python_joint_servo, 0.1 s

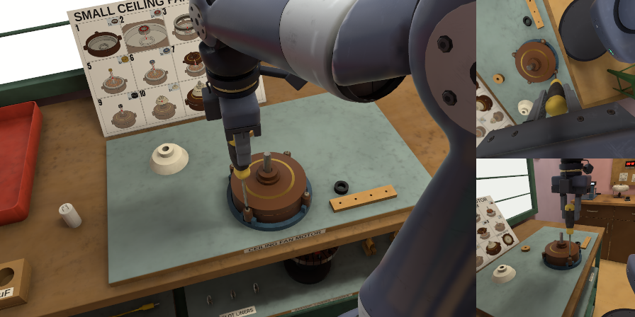R joints 2 8 97 0 74 -68, 401 -12 235, 1 -1 -100, -92 40 -1, 33. Torso joints 436. Base. Camera 22 190 674, 61 -31 -73, -53 -84 -8
arm.servo_j([0.031, 0.144, 1.692, -0.007, 1.297, -1.186])
arm.gripper.move(0.033)
torso.move(0.436)
base.move(0.000, 0.000, 0.000)

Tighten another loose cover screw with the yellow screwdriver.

arm.servo_j([0.031, 0.148, 1.691, -0.001, 1.301, -0.673])
arm.gripper.move(0.024)
